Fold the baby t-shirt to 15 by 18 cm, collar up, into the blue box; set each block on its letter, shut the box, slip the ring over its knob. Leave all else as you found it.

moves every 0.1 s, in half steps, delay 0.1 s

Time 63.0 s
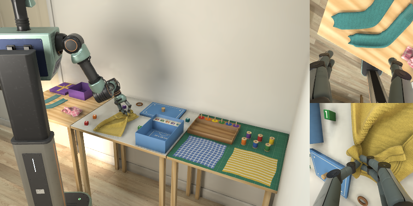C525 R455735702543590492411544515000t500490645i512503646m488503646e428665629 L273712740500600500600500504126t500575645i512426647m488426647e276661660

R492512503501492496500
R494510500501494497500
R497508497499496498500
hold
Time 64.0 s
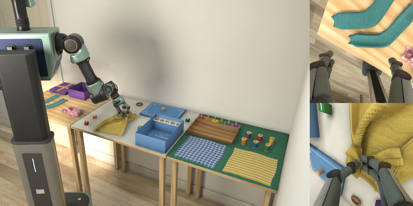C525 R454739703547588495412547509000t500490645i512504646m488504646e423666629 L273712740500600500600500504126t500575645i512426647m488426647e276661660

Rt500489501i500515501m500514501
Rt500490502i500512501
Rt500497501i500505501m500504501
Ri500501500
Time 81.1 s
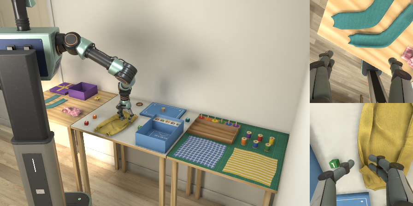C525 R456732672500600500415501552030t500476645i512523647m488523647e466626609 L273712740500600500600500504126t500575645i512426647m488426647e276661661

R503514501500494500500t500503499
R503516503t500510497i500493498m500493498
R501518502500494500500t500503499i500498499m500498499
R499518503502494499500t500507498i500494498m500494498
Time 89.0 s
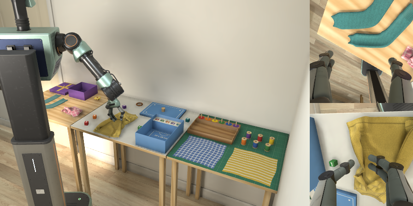C525 R443729667518598490408521534031t500475646i512524646m488524646e448647601 L273712740500600500600500504126t500575645i512426647m488426647e276661661

R503500444506486517500
R504502446507484514500
R504504446507484513500
R505506447507486513500
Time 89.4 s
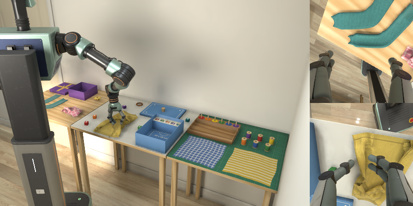C525 R443729655508600497403509524031t500475646i512524646m488524646e464625600 L273712740500600500600500504126t500575645i512426647m488426647e276661661

R504508456504490511500
R503506467503492509500
R502504480502494506500
R499500492
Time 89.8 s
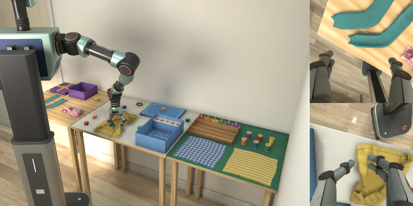C525 R444731647500600500402500518031t500475646i512524646m488524646e471612604 L273712740500600500600500504126t500575645i512426647m488426647e276661661

hold
hold
R503498501501500504500
R506498506503500508500
R512500509503500514500
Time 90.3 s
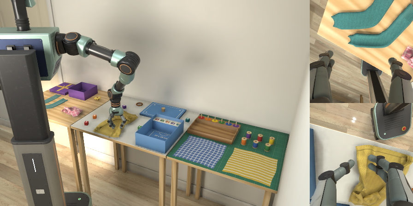C525 R444731647499600500401499517031t500475646i512524646m488524646e472610606 L273712740500600500600500504126t500575645i512426647m488426647e276661661

R513502512503500520500
R514504514502500523500
R513504512504500522500
R512504511504500524500
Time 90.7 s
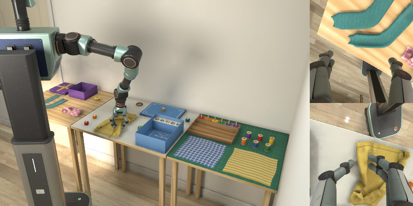C525 R447732650487599502402487517031t500475646i512524646m488524646e474605614 L273712740500600500600500504126t500575645i512426647m488426647e276661661

R512504509504500524500
R510506509506500523500
R508508510506500523500
R505510509504500524500
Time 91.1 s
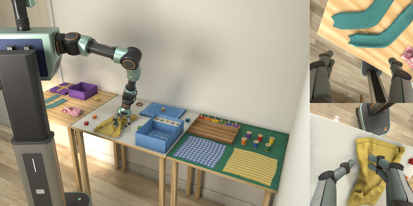C525 R449733653471596505406471516031t500475646i512524646m488524646e474608612 L273712740500600500600500504126t500575645i512426647m488426647e276661661

R503512508504500524500
R502512506505500521500
R499514504505500520500
R497516503
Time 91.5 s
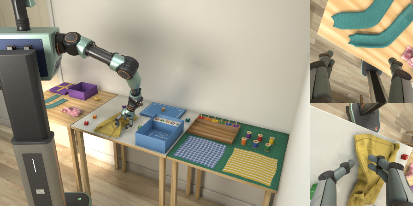C525 R451736655456589508412455515031t500475646i512524646m488524646e469619605 L273712740500600500600500504126t500575645i512426647m488426647e276661661

R492520503501500504500
R492518503
R494514502500500500500
R494506502
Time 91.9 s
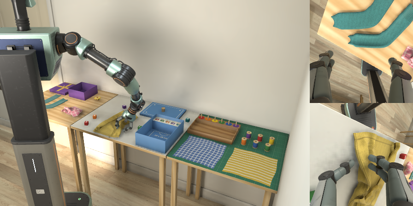C525 R450740656451587509415450515031t500475646i512524646m488524646e464627602 L273712740500600500600500504126t500575645i512426647m488426647e276661661

R490502501
R486498503
R484498502
R482498502
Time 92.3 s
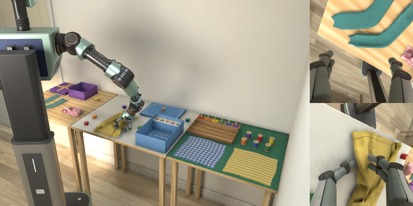C525 R448741657451587509415450515031t500475646i512524646m488524646e462630602 L273712740500600500600500504126t500575645i512426647m488426647e276661661

R481498500
R485498499
R488498496
R491498493
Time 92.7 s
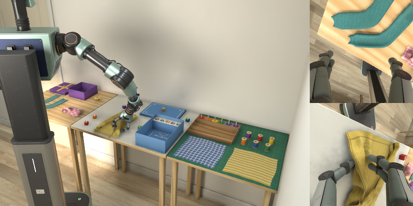C525 R445741657451587509415450515031t500475646i512524646m488524646e462630601 L273712740500600500600500504126t500575645i512426647m488426647e276661661

R492498490
R494498489
R493498487
R493498486
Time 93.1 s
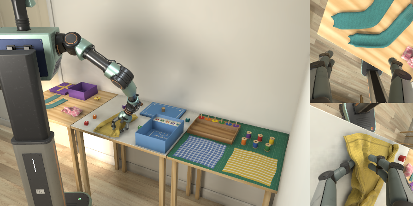C525 R444741656451587509415450515031t500475645i512524646m488524646e462629600 L273712740500600500600500504126t500575645i512426647m488426647e276661661

R492498484
R494498483
R495498480
R495498480
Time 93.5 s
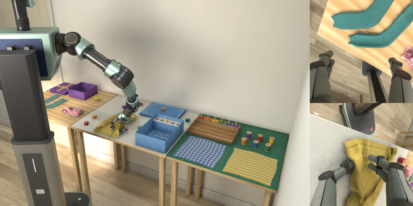C525 R442741653451587509415450515031t500475645i512524646m488524646e462628599 L273712740500600500600500504126t500575645i512426647m488426647e276661661

R496498482
R497498484
R498498488
R497498492
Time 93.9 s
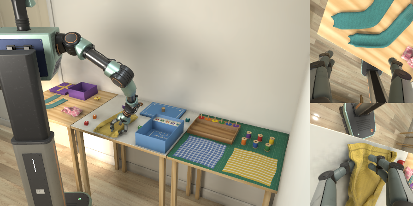C525 R442741649451587509415450515031t500475645i512524646m488524646e463626598 L273712740500600500600500504126t500575645i512426647m488426647e276661661

hold
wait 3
Rt500505500i500495500m500495500
hold
Rt500505500i500495500
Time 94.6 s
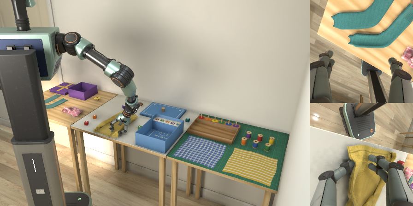C525 R442741649451587509415450515029t500476645i512523646m488523646e463626598 L273712740500600500600500504126t500575645i512426647m488426647e276661661

Rt500505500i500495500m500495500
Rt500505500i500495500
Rt500505500i500495500m500495500
Rt500505500i500495500m500495500
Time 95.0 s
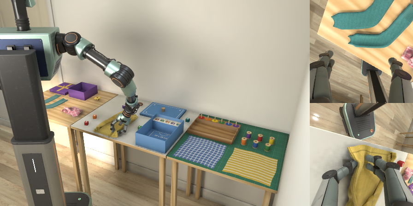C525 R442741649451587509415450515016t500483645i512517647m488517646e463626598 L273712740500600500600500504126t500575645i512426647m488426647e276661661

Rt500505500i500495500m500495500
Rt500505500i500495500m500495500
Rt500505500i500495500m500495500
Rt500505500i500495500m500495500
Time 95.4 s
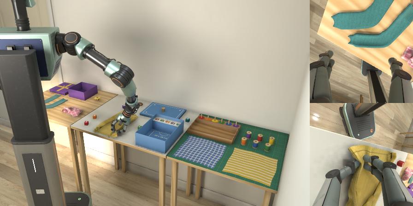C525 R442741649451587509415450515005t500489646i512511647m488511647e463626598 L273712740500600500600500504126t500575645i512426647m488426647e276661661

Rt500505500i500495500m500495500
Rt500505500i500495500m500495500
Rt500506499i500494499m500494499
Rt500502499i500493499m500493499
Rt500507497i500494498m500494498
Rt500517492i500487494m500487494
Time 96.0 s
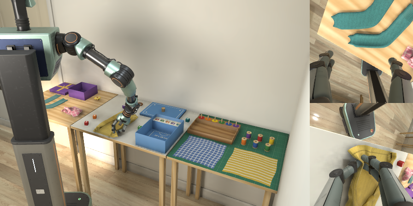C525 R442741649451587509415450515000t500491647i512506648m488507648e463626598 L273712740500600500600500504126t500575645i512426647m488426647e276661661

Rt500526486i500482490m500481490
Rt500528483i500479488m500479488
hold
Ri500480489
R499498498
R501500497
hold
R499500498
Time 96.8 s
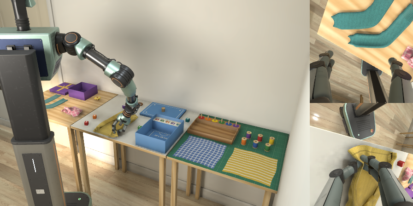C525 R442741649451587509415450515000t500493646i512505647m488507647e463626598 L273712740500600500600500504126t500575645i512426647m488426647e276661661

hold
R499500498
R501500497
hold
